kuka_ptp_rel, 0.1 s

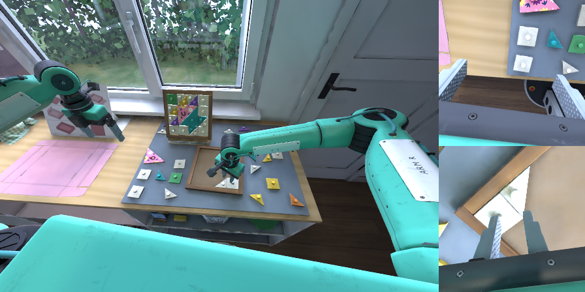R joints 87 14 -108 108 -99 73 -56, 454 25 829, 0 0 -100, 47 88 1, 28. L joints 56 85 -44 117 93 -102 31, 441 481 1029, 0 0 -100, 0 -100 0, 110. Torso joints 617. Base. Head 9 49. Camera 132 15 1405, 65 10 -75, 15 -99 0

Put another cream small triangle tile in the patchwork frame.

R: PTP_REL {A1 -0.01, A2 2.41, A3 0.12, A4 -0.87, A5 0.52, A6 -0.04, A7 1.18}
L: PTP_REL {A1 -0.03, A2 0.07, A3 -0.01, A4 -0.01, A5 0.02, A6 0.07, A7 -0.06}
